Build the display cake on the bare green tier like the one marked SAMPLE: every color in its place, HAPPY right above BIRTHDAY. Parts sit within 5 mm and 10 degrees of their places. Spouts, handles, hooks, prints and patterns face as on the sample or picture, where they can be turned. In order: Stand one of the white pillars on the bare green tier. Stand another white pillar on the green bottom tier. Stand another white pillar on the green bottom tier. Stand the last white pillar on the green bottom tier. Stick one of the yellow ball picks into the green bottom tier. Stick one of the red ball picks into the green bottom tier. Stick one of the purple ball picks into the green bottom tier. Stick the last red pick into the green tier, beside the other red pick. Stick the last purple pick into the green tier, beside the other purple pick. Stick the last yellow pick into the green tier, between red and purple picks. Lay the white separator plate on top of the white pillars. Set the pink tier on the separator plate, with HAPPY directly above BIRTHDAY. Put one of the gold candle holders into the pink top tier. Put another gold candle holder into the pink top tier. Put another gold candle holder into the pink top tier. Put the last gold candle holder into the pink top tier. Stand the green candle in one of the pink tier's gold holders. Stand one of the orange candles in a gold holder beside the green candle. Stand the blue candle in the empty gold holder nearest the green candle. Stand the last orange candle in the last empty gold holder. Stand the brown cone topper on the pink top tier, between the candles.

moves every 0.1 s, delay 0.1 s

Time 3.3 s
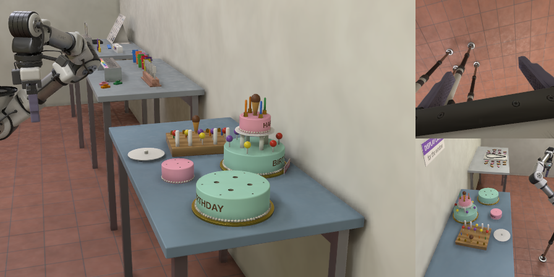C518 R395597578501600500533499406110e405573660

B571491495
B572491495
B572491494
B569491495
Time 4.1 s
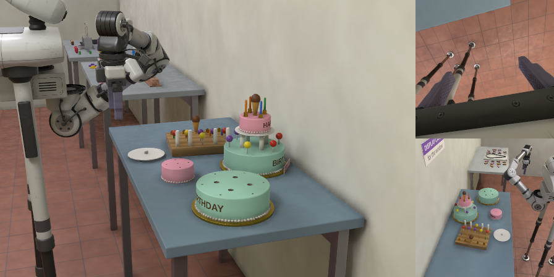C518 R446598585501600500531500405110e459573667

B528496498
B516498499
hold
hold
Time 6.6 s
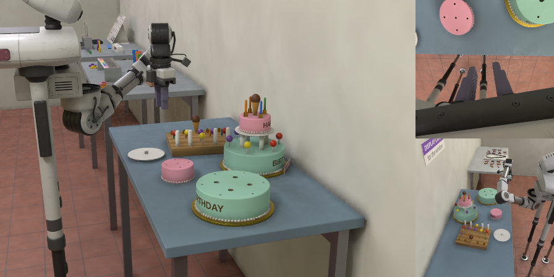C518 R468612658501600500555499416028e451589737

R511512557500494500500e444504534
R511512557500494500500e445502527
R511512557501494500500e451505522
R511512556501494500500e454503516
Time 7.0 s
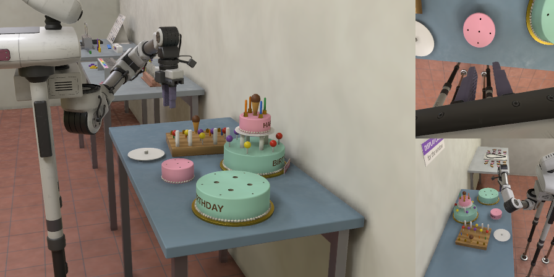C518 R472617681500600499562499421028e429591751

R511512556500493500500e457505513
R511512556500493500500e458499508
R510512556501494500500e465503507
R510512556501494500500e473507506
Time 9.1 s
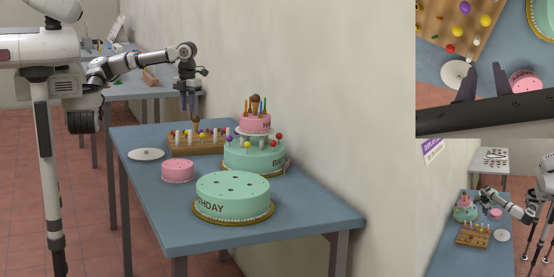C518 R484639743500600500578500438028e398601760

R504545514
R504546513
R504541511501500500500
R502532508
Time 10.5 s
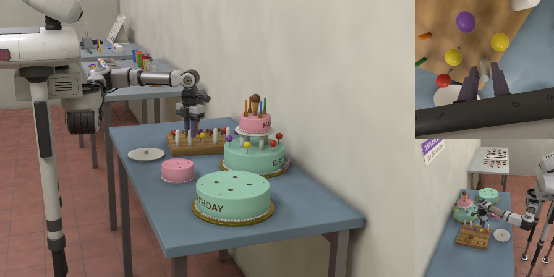C518 R485665751500600501578500438016e397611763

hold
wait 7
R500494500
R500484500
R500471500
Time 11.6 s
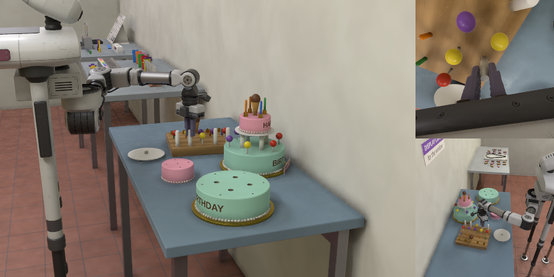C518 R485664751500600500578500438015e397610763

R501459500
R503454492
R506456477
R509466462
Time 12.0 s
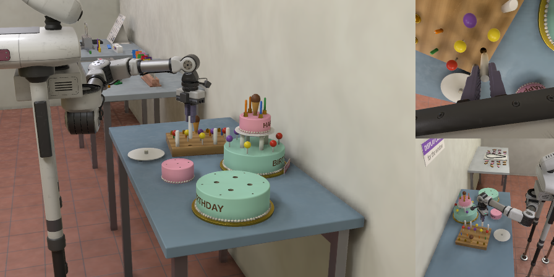C518 R486648749500600501578500438015e398603761

R512478452
R513488446
R514494444
R514497443
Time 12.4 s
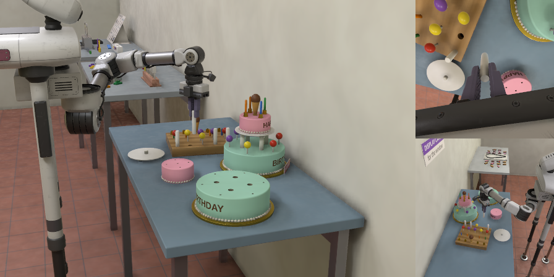C518 R491640729500600501578501438015e406596758

R514497444e533487489
R513497444e534485486
R513497443e539496487
R514498443e545505487
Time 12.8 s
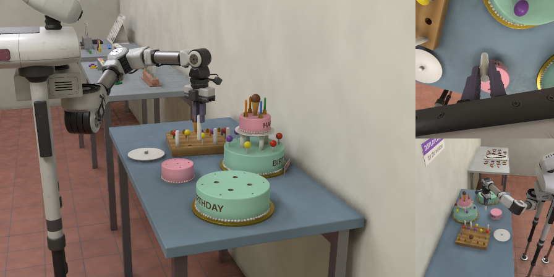C518 R497639707500600501578501438015e419591754

R514498444e545503483
R514497444
R513497444
R514497444e546504473
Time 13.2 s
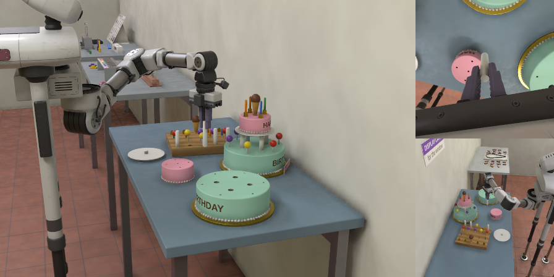C518 R502638684500600501578500438015e436591747

R514497444e546507471
R514498444
R514497444500500500500
R513497443
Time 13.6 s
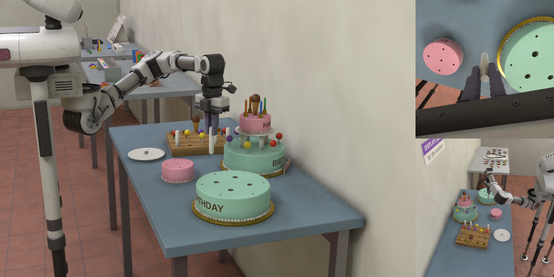C518 R508637662500600500578500438015e454591735

R514497443
R514498444
R514497444e530505454
R513498444e530512452
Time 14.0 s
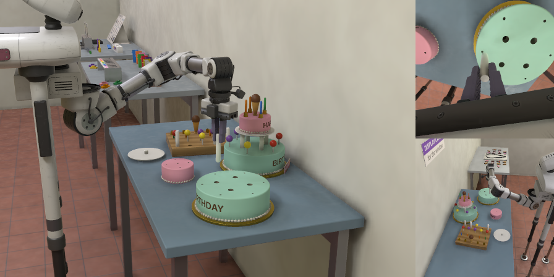C518 R514635639499600501578501438015e468589718

R513500444e527511450
R513504448
R511511454
R508517467
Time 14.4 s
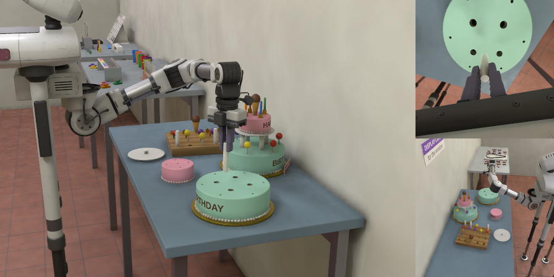C518 R519636618499600500578501438015e478592698

R505519481
R502514492
hold
R500502500
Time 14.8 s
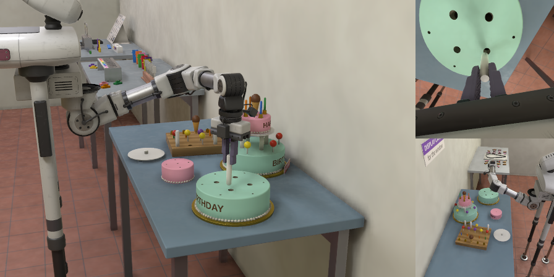C518 R521642610500600500578500438015e482595690

hold
hold
R503502500
R505504499
R504505499
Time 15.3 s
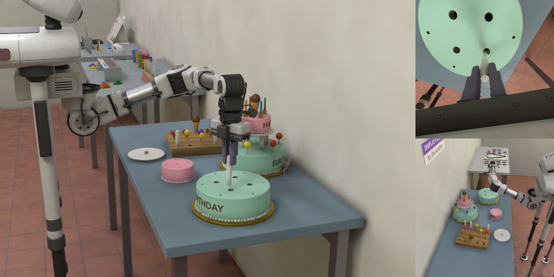C518 R522643611500600500578500438015e482596690

R502505499499500500500
R500505500
R500505500
R500506500
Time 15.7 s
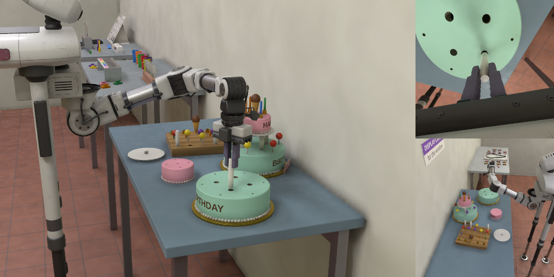C518 R523645610500600499578500438015e482597690

R500507500
R500511500
R500515500
R500518500
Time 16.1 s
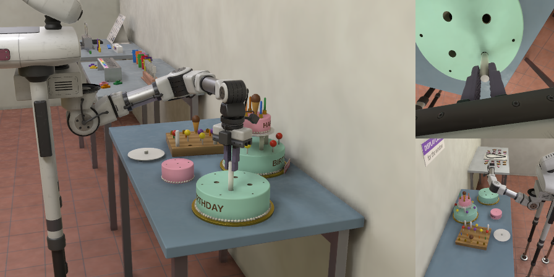C518 R523647610500600499578500438015e483598690

R500522500
R500523500
R500521500
R500516500
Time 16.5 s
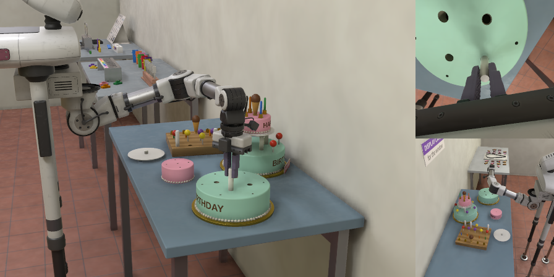C518 R523653610500600499578499438015e483601691

hold
hold
R501501500
R501501500500500500500
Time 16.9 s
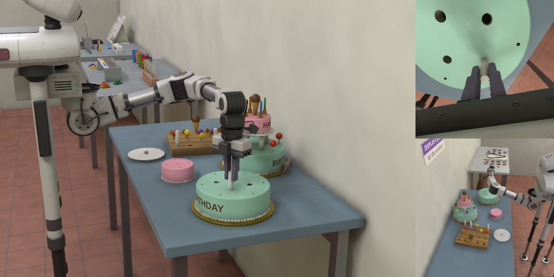C518 R523655610500600499578499438015e483602691

hold
hold
R500500500500500500500
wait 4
R500500500500500500513
hold
hold
hold
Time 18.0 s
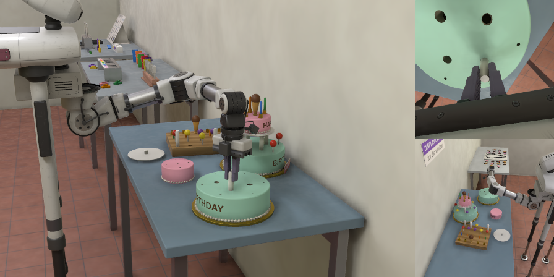C518 R523655610500600499578500438015e483602691

hold
hold
R500497500
R500490500
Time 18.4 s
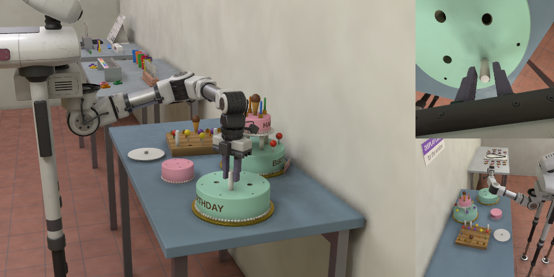C518 R523655610500600499578500438028e483602691

R499478503
R499464507
R498460520
R497468538
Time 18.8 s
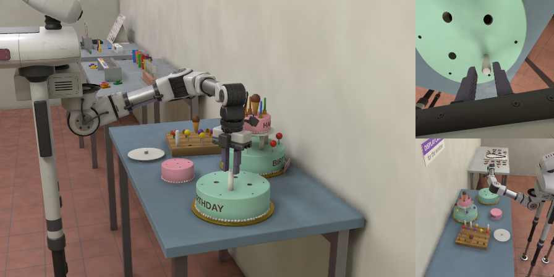C518 R522647611500600499578500438028e482598692

R496483553
R495495559
R495502560
R495504560
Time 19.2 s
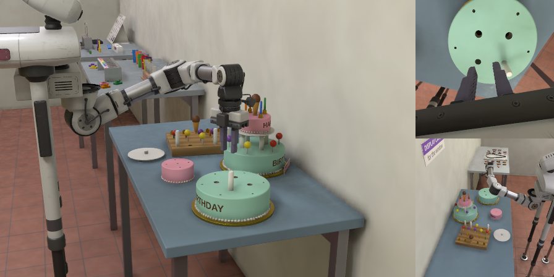C518 R521638630500600499578499438028e476594707

R495504560
R494504559
R494505559501500500500
R495505559
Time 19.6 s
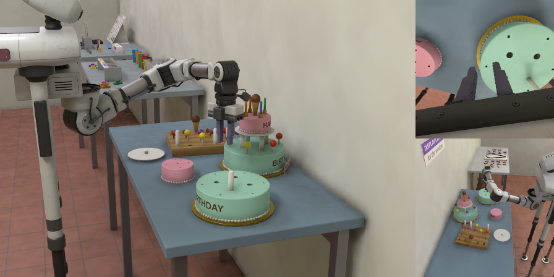C518 R518640654500600499578499438028e466596725

R495505560
R495504560
R495504560
R496504559
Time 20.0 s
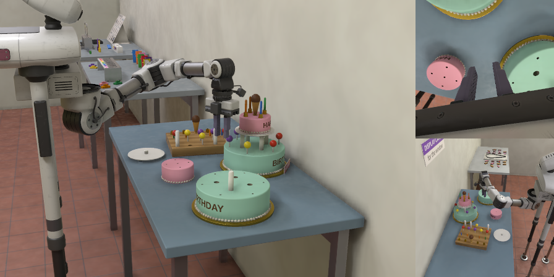C518 R516642677500600500578500438028e453600740

R496504560
R496505560
R496505560
R496504559e472504515
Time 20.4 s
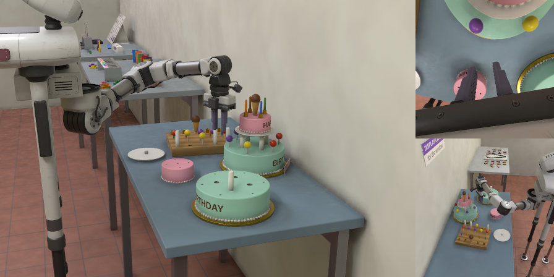C518 R514643701500600500578500438028e441603750

R496504560e471492511
R497504560e473491509
R498504560e478497508
R498506559
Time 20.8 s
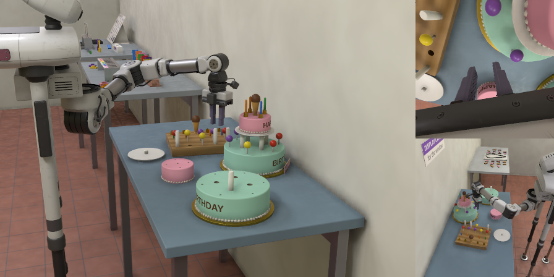C518 R512645725500600500578500438028e429602755

R498511558
R499519555
R499529543
R499538527
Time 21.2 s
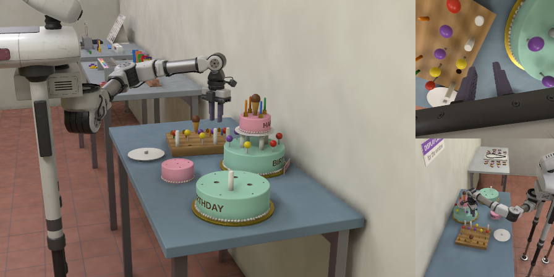C518 R511649748500600500578500438028e423606758

R500538512
R500531504
R500519500
R500508499
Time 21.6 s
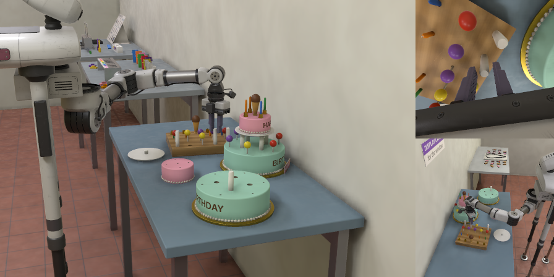C518 R511663756500600500578500438028e422613760

hold
hold
R500500500500500500481
hold
hold
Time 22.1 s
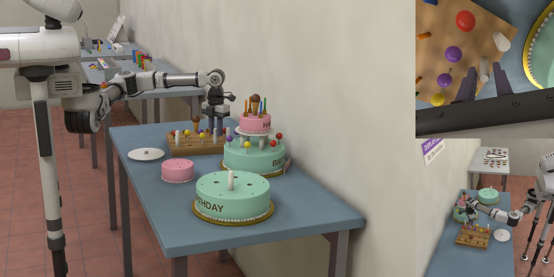C518 R511665756500600500578500438028e422614760

hold
R500498500
R500489500
R500477500
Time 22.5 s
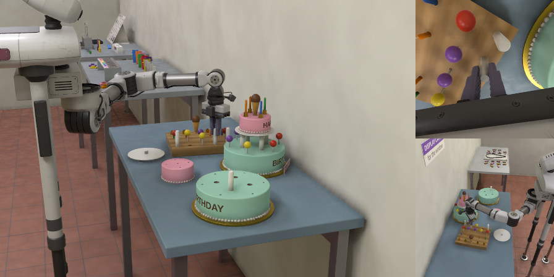C518 R511665756500600500578500438015e422614760

R500462499
R500453496
R498452484
R495459468
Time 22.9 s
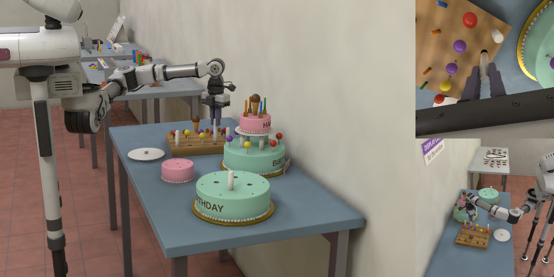C518 R511652755500600500578500438015e422608759

R492472453
R491485445
R490495441
R492498440
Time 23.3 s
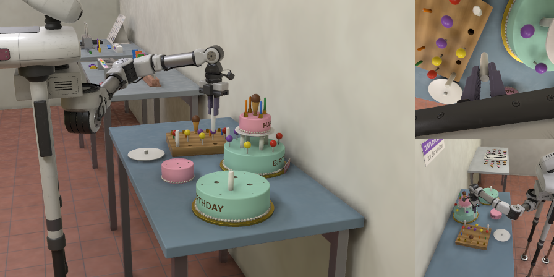C518 R508640739500600501578500438015e423600757

R496498440
R500498440
R505499440
R508499440
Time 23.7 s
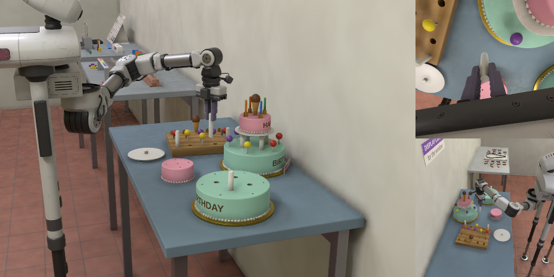C518 R507639715500600500578500438015e428597754

R511499440
R513498441
R516498442
R517498442
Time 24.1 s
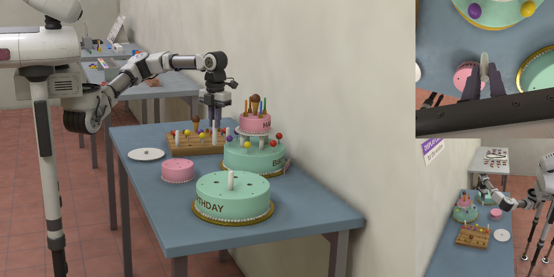C518 R511639691500600500578500438015e442594746

R519499443
R520499443
R521499444
R522499444
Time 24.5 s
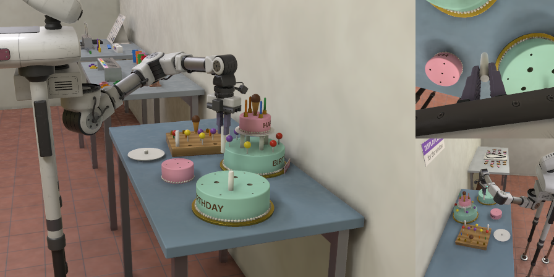C518 R518638668499600500578500438015e458592733

R522499444
R522499443
R521499443
R521500444
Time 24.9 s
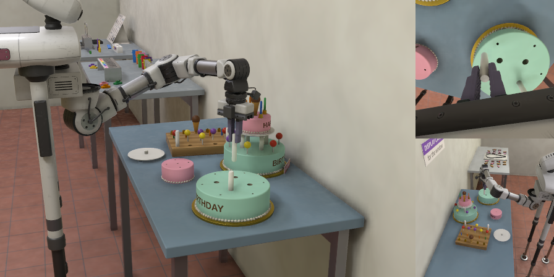C518 R527638646499600500578500438015e471592714

R520504449
R518508456
R512512470
R507513483
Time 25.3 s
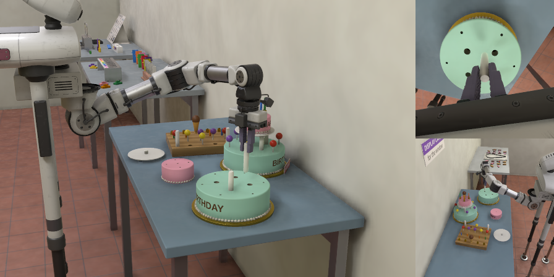C518 R535639625499600500578500438015e480594694

R503509494
R501504498
hold
hold
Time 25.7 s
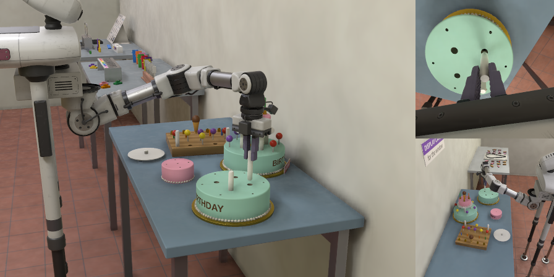C518 R537642620500600500578500438015e482596690

R500504501
R500508500
R500509500
R500507500
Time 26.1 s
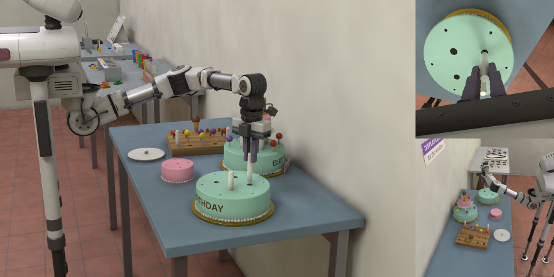C518 R537644621500600499578500438015e482596691

R500506500
R500507500
R500511500e500501501
R500515501
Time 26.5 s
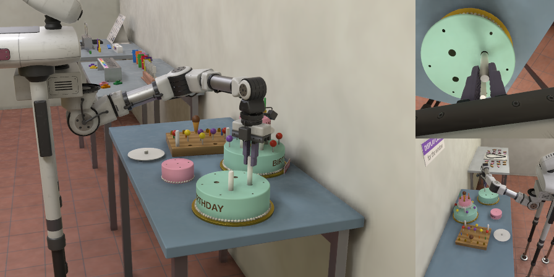C518 R537647620500600500578500438015e482598691

R500518500
R500521500
R500523500
R499521500
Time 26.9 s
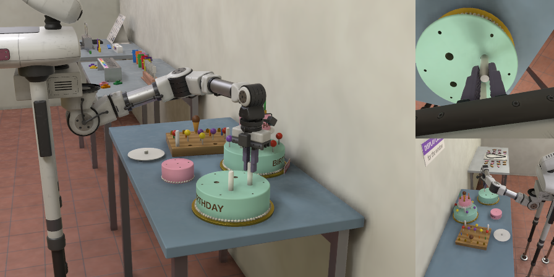C518 R537653621500600499578499438015e482599692

R500516500
hold
hold
R501501500500500500500
hold
